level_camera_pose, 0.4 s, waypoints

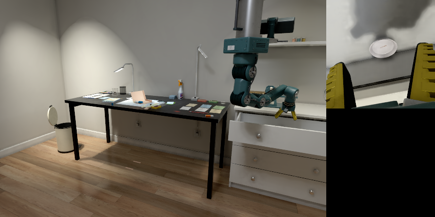R 914 444 1470, 16 91 38, -91 -1 41, 92. Base. Camera 1219, 0 24 97, 100 0 0
R728611618516591538409499541092 B500500500

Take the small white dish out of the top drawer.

R738639638520588542410500543092
